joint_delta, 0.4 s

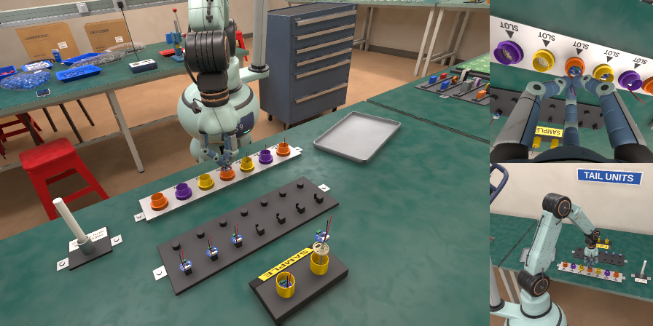R joints 30 19 117 8 35 -107, 349 -217 71, 1 -1 -100, 32 95 -1, 1, tips 0 -8 146, 8 5 147, -7 3 146. Torso joints 227. Base. Camera 853 -441 439, -72 40 -57, 54 84 -9

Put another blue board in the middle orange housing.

R499508501501491499499t500501500i498500500m502499500 B500500500
